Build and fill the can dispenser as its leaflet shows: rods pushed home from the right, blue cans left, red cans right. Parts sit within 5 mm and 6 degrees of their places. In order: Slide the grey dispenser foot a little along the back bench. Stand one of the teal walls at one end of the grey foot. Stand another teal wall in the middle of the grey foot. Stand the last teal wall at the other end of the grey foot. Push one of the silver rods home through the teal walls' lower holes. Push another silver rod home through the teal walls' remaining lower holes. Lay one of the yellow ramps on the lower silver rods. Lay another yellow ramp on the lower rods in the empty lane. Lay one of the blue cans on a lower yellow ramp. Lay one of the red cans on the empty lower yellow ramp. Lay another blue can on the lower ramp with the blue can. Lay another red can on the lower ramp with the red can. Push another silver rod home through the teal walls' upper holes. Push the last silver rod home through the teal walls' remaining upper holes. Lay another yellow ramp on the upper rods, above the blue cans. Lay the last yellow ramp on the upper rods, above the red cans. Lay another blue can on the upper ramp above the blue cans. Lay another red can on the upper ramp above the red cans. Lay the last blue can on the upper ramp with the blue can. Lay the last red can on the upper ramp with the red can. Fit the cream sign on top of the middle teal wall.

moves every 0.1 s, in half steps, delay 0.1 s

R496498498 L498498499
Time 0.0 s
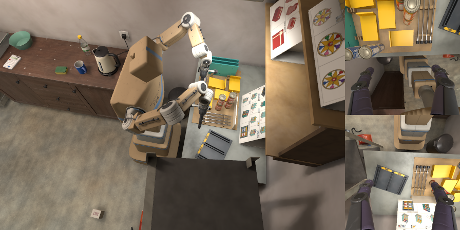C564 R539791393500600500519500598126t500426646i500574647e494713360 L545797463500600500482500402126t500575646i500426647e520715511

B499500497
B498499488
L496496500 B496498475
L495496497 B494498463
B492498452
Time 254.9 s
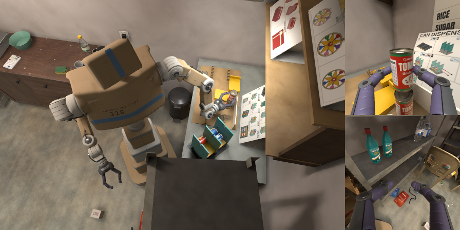C564 R407827295546552428418494443040t500471646i500528647e352774394 L602826449581500559559500419044t500530645i500470646e543763435

L502490510496504504500
L502484519489508513500
L495478520484510519500
L483478512481512524500
L467478495479512528500
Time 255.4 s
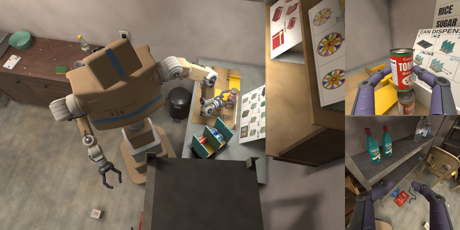C564 R408826295546552428418494443040t500471646i500528647e352774394 L601824452583513554555499416044t500530645i500470646e548755442

L451480478480510530500
L440484463480508530500
L434486453480508530500
L430490447480508530500
L428494444478508531500
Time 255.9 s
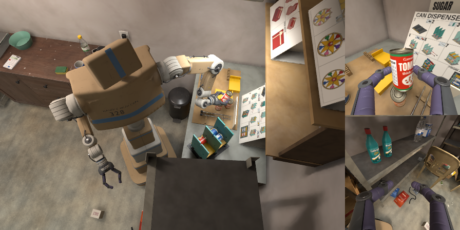C564 R407827295546552428418494443040t500471646i500528647e352774394 L587821443579545541547497412044t500530645i500470646e554739452

L432500444477508529500e504486506
L436504445475508528500e503490504
L442510446473510527500
L448514452472512524500
L453518456470512521500
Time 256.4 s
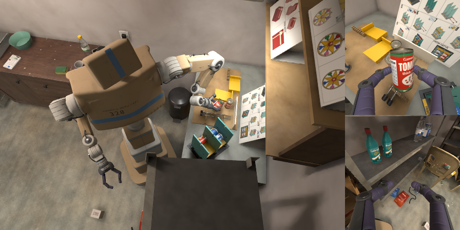C564 R407827295546552428418494443040t500471646i500528647e352774394 L571824428566572522542489410044t500530645i500470646e555735455

L454520457468512520500
L451524455470512521500e492500516
L445524454470510521500
L433522451469506522500
L423520444470502525500
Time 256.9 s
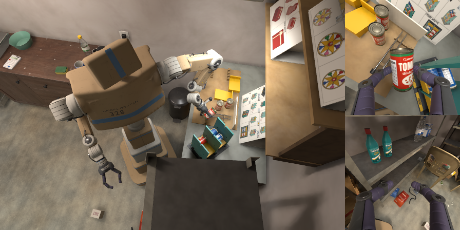C564 R407826295546552428418494443040t500471646i500528647e352774394 L557831416552585494537471412044t500530645i500470646e553736457

L416518440470500523500
L414518435469500522500
L422518432469502518500
L434518431466504514500
L451518437466506510500
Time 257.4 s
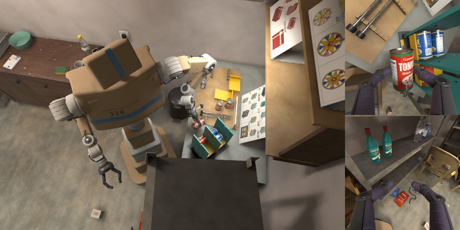C564 R407826295546552428418494443040t500471646i500528647e352774394 L537837398535589470543456421044t500530645i500470646e546746459

L468516448470508505500
L480512463479508503500
L488508474484506501500
hold
L497498496
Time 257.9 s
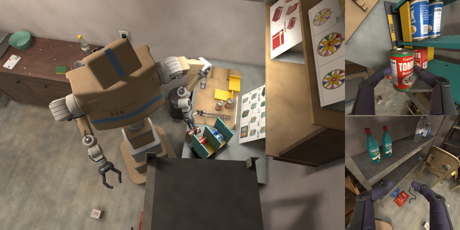C564 R407826295546552428418494443040t500471646i500528647e352774395 L531841387530581450541442430044t500530645i500470646e540754459

hold
hold
L503496490497502501500
L509494482
L514494480499502502500
L516494481
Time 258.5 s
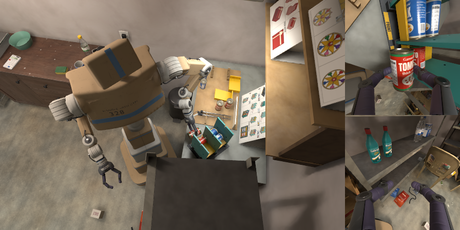C564 R407826295546552428418494443040t500471646i500528647e352774394 L532841384529581448541441430044t500530645i500470646e541754458

L514492485500498500500
L511490487
L509488482500494500500
L511488474500488500500
L513492469500486500500
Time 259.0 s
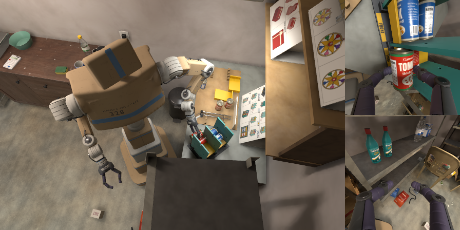C564 R407826295546552428418494443040t500471646i500528647e352774394 L536839380530581449543441432044t500530645i500470646e543753456

L515494465500490500500
L521496463500494500500
L523498462
L525502463498498499500
L521506466495500497500
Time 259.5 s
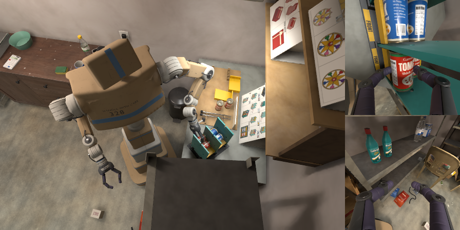C564 R407826295546552428418494443040t500471646i500528647e352774395 L542839370533581451548441435044t500530645i500470646e543756451

L516508472494500495500
L513506478492500494500
L511506483490500493500
L512504486490500493500
L509506487490500493500
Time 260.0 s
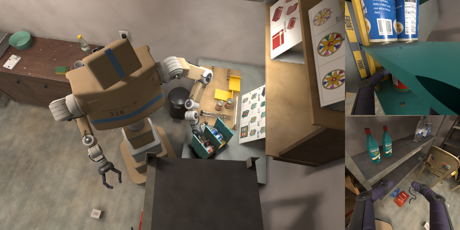C564 R407827295546552428418494443040t500471646i500528647e352774394 L546842364537576446545435439044t500530645i500470646e542760447

L506506487492500494500
L502502492496500496500
L501498498
hold
hold
Lt500483496i500525493
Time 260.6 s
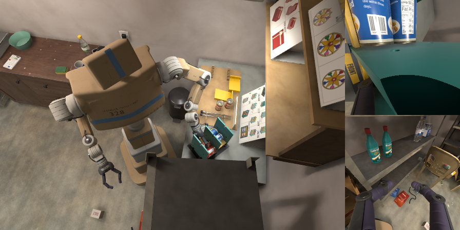C564 R407827295546552428418494443040t500471646i500528647e352774394 L548843361540572443542430442044t500530645i500470646e539762446

Lt500501500i500501500
Lt500502500i500498500
Lt500504500i500497500
Li500497500
L497498501i500497500
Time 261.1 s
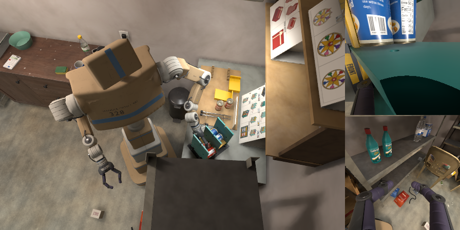C564 R407827295546552428418494443040t500471646i500528647e352774394 L548843361540572443542430442049t500533646i500467647e539762446

Lt500501500
Li500497500
L492490507
L485474517
L479460530i500497499
L471452539
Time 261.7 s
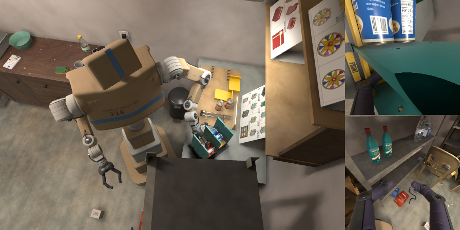C564 R407827295546552428418494443040t500471646i500528647e352774394 L547841363540572443542431442053t500535646i500465647e540761448

L466452546i500500499
L462456548t500501500i500501500
L467466544i500501501
L474476534
L485484521
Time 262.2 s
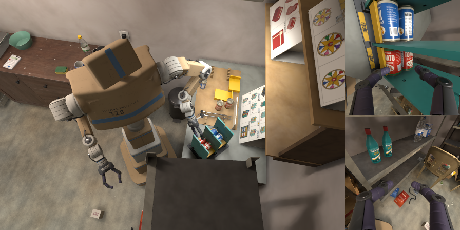C564 R407826295546552428418494443040t500471646i500528647e352774394 L539830374539572443543431442055t500536646i500464646e540756456

hold
hold
hold
L498498499
hold
B497495502
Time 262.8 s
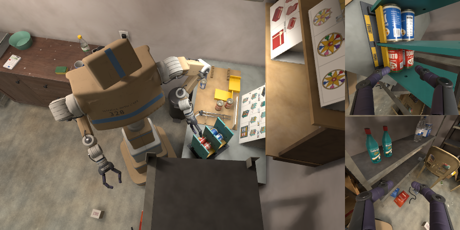C564 R407826295546552428418494443040t500471646i500528647e352774394 L537829377540572443542430442055t500536646i500464647e539756458

B493485505
B488474509
B483466512
B480459514
B479456515
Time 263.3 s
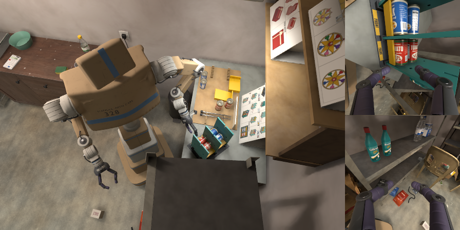C564 R399827294548552429419494441040t500471646i500528647e341774393 L527829379541572444544431443055t500536646i500464647e526757461

B479455516
B479456515
B482462513
B485470510
B490479507
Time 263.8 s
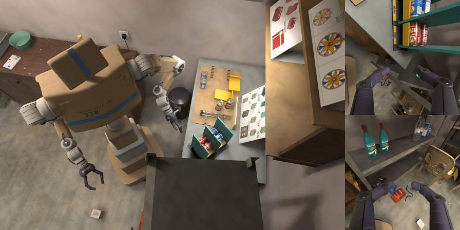C564 R379827293552552432423494437040t500471646i500528647e317774388 L502828385544572446546430445055t500536646i500464647e498756465

hold
hold
hold
hold
hold
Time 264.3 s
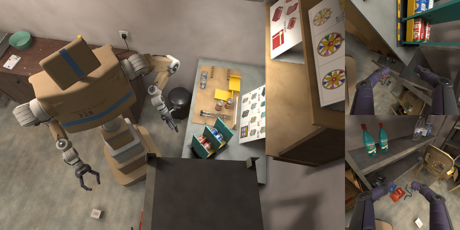C564 R375826292553552433423494436040t500471646i500528647e311774387 L497829386545572447547430446055t500536646i500464647e491756466

hold
L506500505497492501500t500490501i500511500
L521506511495484502500t500489501i500512500
L531510518492476503500t500488500i500512500
L536512522489470504500t500487500i500512500
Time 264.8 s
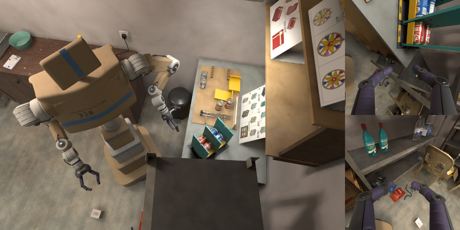C564 R375827292553552433423494436040t500471646i500528647e311774386 L499829387547571448551430450039t500528646i500472647e491756466

L538512523488466505500t500495499i500506499
L538510521488466505500t500486495i500520493
L539512524488464505500t500496499i500505499
L539514524489464504500t500488496i500516494
L540514522489464504500t500505502i500495503
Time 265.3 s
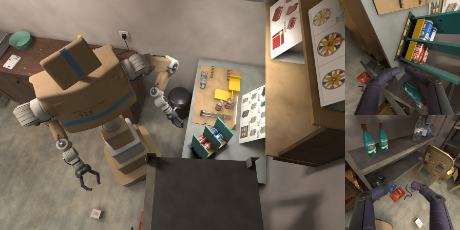C564 R375826292553552433423494436040t500471646i500528647e311774386 L510833393558568456565428475005t500512643i500490643e489758467

L538512521488466505500t500496499i500507498
L538512523488466505500t500506503i500492504
L538510521490466506500
L540510522490464506500
L540512522489464504500
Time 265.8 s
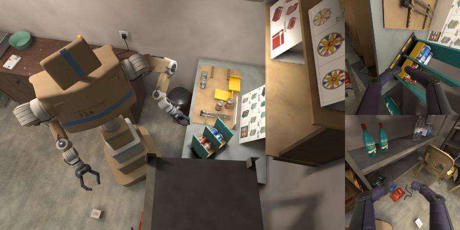C564 R375826292553552433423494436040t500471646i500528647e311774386 L521837399567568469572431505008t500514645i500489646e487760466

L538512521489466504500
L540512522488466505500i500499500
L539512524488464505500
L539512524488464505500
L538510521490466506500
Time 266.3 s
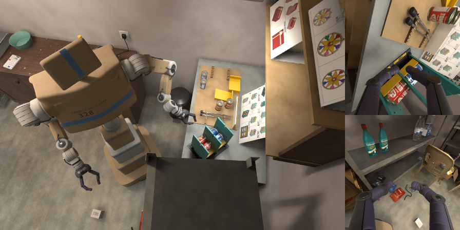C564 R375826292553552433423494436040t500471646i500528647e311774386 L532841406571568484569436535013t500515646i500485647e486762464

L541510521490466506500
L540510522488466505500
L540512522488466505500
L540512522488466505500
L540510522488466505500
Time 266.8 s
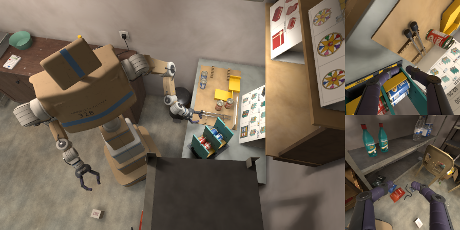C564 R375826292552552433423494436040t500471646i500528647e311774386 L543845412571571499556444561013t500515646i500485647e484764462

L540510522488464505500
L540510522488464505500
L540510522488466505500
L538510523488468505500
L535508520488468505500
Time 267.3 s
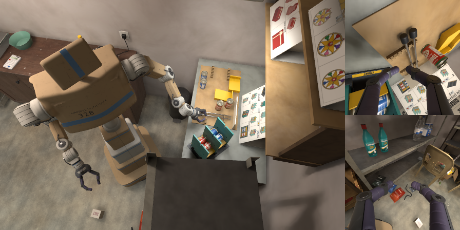C564 R375826292552552433423494436040t500471646i500528647e311774386 L555849419565575513536454582013t500515646i500485647e482769456

L531506518491472504500
L522504513494480504500
L515502510496486503500
L506498505497492501500
hold
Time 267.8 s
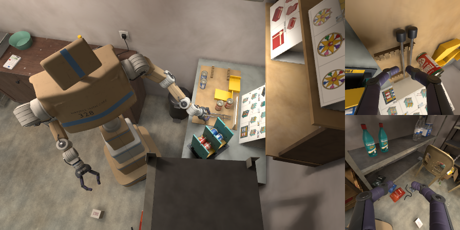C564 R375827292552552433423494436040t500471646i500528647e311774386 L562852423558579521518462591013t500515646i500485647e483772448

hold
hold
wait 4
L506514505
L517532511
L520534510
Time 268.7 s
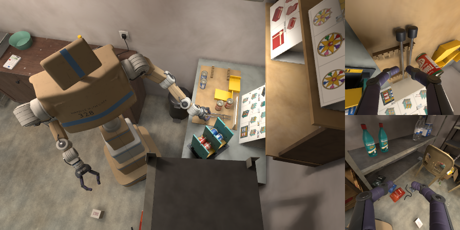C564 R375826292553552433423494436040t500471646i500528647e311774386 L563853424558579522517462591013t500515646i500485647e483772447

L518526509501500498500
L516522508
L513518506
L505508503
hold
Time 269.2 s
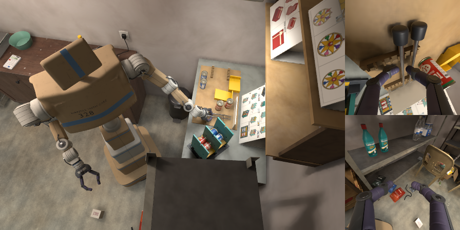C564 R375827292552552433423494436040t500471646i500528647e311774386 L569861426558578522517462591013t500515646i500485647e488772437

L497496501
hold
Lt500495500i500505500
hold
L499494502t500495500i500505500
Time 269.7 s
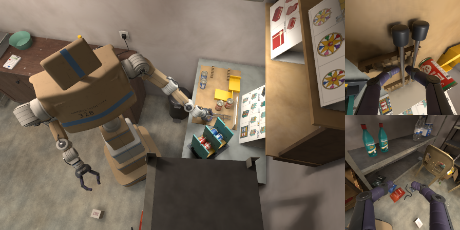C564 R375827292552552433423494436040t500471646i500528647e311774386 L569862426558578522517462591009t500513646i500487647e488772436

Lt500499500i500505500
Lt500498499i500503499
L497496501t500495498i500508497
Lt500492497i500510495
hold
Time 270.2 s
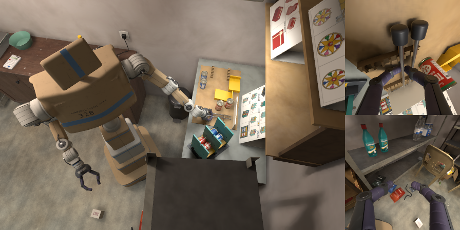C564 R375827292552552433423494436040t500471646i500528647e311774386 L569862426558578522517462591004t500511646i500490647e488772436

Li500511495
Lt500493497
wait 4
L497494501
L497480501
L497462501
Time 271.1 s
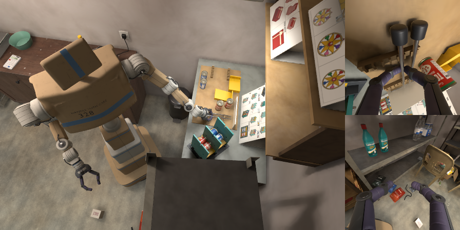C564 R375827292552552433423494436040t500471646i500528647e311774386 L569861426558578522517462591003t500510646i500490647e488772437

L497450501
L497448501
L499456502
L499468502
L497482501
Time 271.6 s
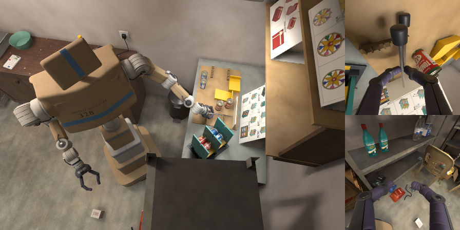C564 R375827292552552433423494436040t500471646i500528647e311774386 L569850427558578522517462591003t500510646i500490647e486771447

L498492499
hold
hold
L476486495498494504500t500492497i500513495
L454472488498488508500t500487494i500519491
L432460479496480512500t500486493i500521489
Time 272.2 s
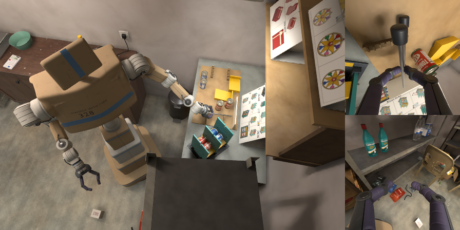C564 R375827292552552433423494436040t500471646i500528647e311774386 L566848426556580523515463592003t500510646i500490647e485770449

L419454470494476513500
L412450461492474507500i500521489
L414450453488472501500
L416452445483474494500
L415452437481474488500
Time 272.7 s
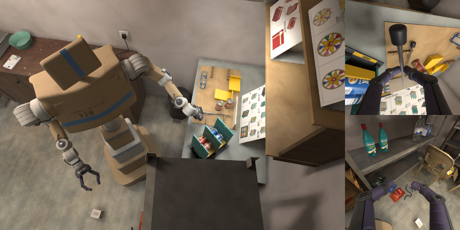C564 R375827292552552433423494436040t500471646i500528647e311774386 L545836416546584527497471596002t500509646i500491646e479772453

L420456436478476487500
L421458429472478488500
L422462428470482492500
L424462424469484496500
L428464421466486501500
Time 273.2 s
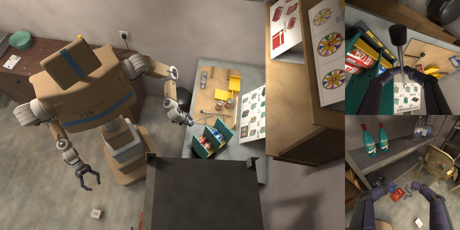C564 R375827292552552433423494436040t500471646i500528647e311774387 L525826398551584517477495597002t500509646i500491646e488766454

L433468424464488504500
L432470426462488508500
L434470431463488511500
L432470435463488511500
L428470437462488508500
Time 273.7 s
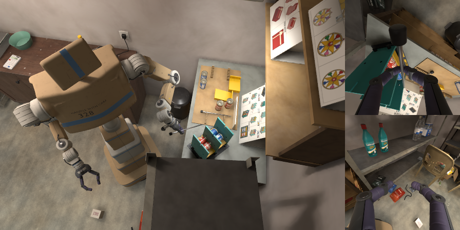C564 R375827292552552433423494436040t500471646i500528647e311774387 L508818378546589494465524590002t500509646i500491646e491767448

L428472442465488507500
L428474446465488507500
L431476445463488506500
L437480444463490506500
L454488439462496508500
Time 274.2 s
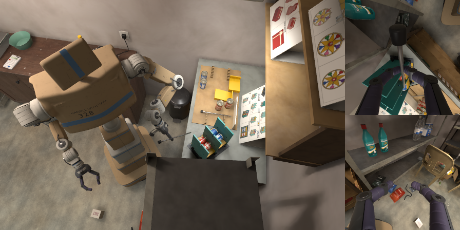C564 R375827292552552433423494436040t500471646i500528647e311774387 L490812362543585471454549574002t500509646i500491646e497765439

L477500435464502509500
L516520432468512511500
L549530433475520510500e499496533
L570520445483518507500e482512540
L572504460491512504500e492506516
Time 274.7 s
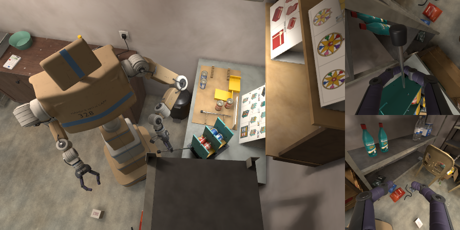C564 R375827292553552433423494436040t500471646i500528647e311774386 L492815343534577446454564562002t500509646i500491646e502761434

L571490466
L558486469500502500500
L538494468505494494500
L520506470508488488500
L504514473510486485500
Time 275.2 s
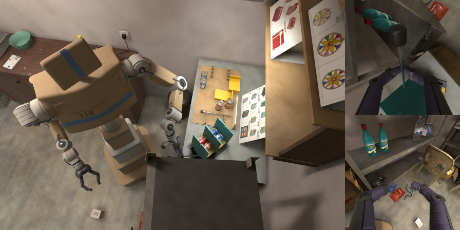C564 R375827292552552433423494436040t500471646i500528647e311774386 L507814334535576446455565562002t500509646i500491646e501762431

L498516477510484485500
L496518478510484485500
L496518478511484483500
L497518479511484483500
L496518478510484485500
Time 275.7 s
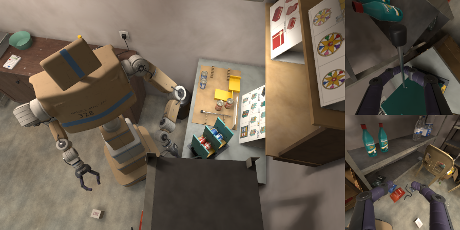C564 R375827292552552433423494436040t500471646i500528647e311774387 L508820328552575459456565562002t500509646i500491646e499763416

L495518479511484487500
L495516479511486487500
L496514482508488488500
L497508487505492489500
L498502495503496495500
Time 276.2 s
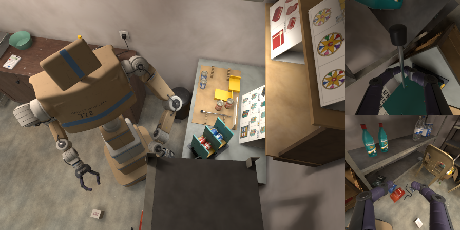C564 R375827292552552433423494436040t500471646i500528647e311774387 L508825322565571473455565562002t500509646i500491646e493763400

L498498499501498498500
hold
hold
hold
hold
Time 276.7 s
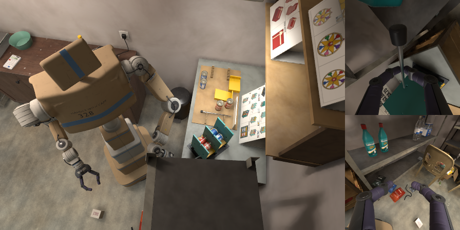C564 R375827292553552433423494436040t500471646i500528647e311774387 L508825322567570474456565562002t500509646i500491646e492762397

hold
L498498504
hold
L499498502
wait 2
L502502505
L504508509
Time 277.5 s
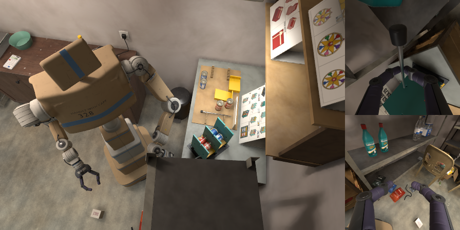C564 R375827292553552433423494436040t500471646i500528647e311774387 L508826322567570474456565562002t500509646i500491646e492762397

L506510510
L509510509500502500500
L509508509
L506508510
hold
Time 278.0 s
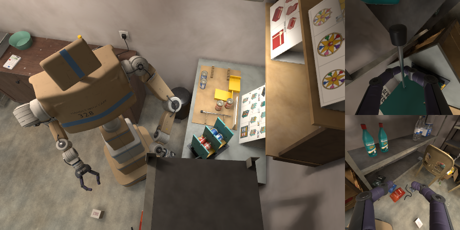C564 R375827292553552433423494436040t500471646i500528647e311774387 L510829324566570474456565562002t500509646i500491646e493763399

hold
L499498502
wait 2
L499496502
L501496503
L503496504
L504498504
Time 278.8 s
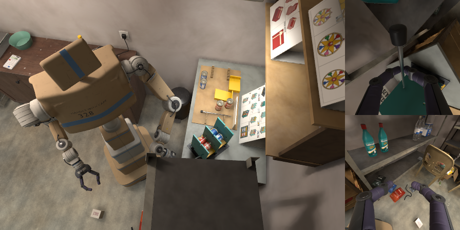C564 R375827292553552433423494436040t500471646i500528647e311774387 L511829324566570474456565562002t500509646i500491646e493763399

L509500504t500487494i500522488
L511502505
L510500507
L508498506
hold
